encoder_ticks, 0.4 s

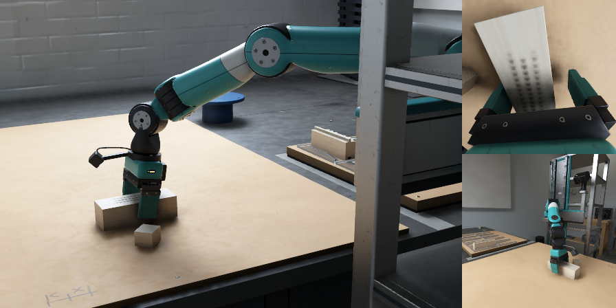R joints -39 82 43 -12 48 -43, 707 334 10, 0 17 -99, 100 1 0, 93. Torso joints 724. Camera -495 728 481, 85 -44 -28, -46 -89 -1
1607,2983,2542,1917,2592,1564,93,724

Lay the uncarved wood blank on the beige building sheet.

1608,2992,2533,1915,2592,1565,51,724
